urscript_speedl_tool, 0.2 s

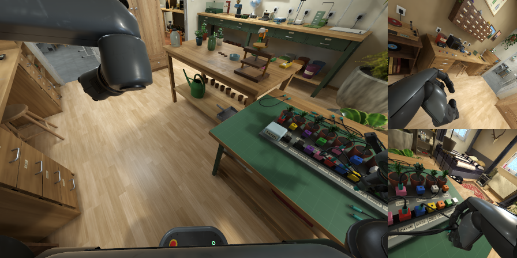R 538 426 137, 0 99 13, 96 4 -26, 0, tips 15 43 108, 24 50 109, 6 45 63, -14 43 56. L -254 182 371, -21 40 89, 90 -27 33, 5, tips 17 -31 108, 25 -61 109, 6 -44 75, -13 -40 66. Base. Head -1 47. Camera 527, 0 74 68, 100 0 0

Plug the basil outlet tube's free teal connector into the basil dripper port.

speedl(in_tool([0.000, 0.001, 0.003, 0.00, 0.00, 0.00]), a=5) # right
rq_move(255) # right
set_thumb([0.000, 0.000, 0.000]) # right
set_index([0.000, 0.000, 0.000]) # right
set_middle([0.000, 0.000, 0.000]) # right
set_ring([0.000, 0.000, 0.000]) # right
speedl(in_tool([0.000, 0.000, 0.000, 0.00, 0.00, 0.00]), a=5) # left
rq_move(243) # left
set_thumb([0.000, 0.000, 0.000]) # left
set_index([0.000, 0.000, 0.000]) # left
set_middle([0.000, 0.000, 0.000]) # left
set_ring([0.000, 0.000, 0.000]) # left
set_base([0.000, 0.000, 0.00])
set_head([0.00, 0.00])
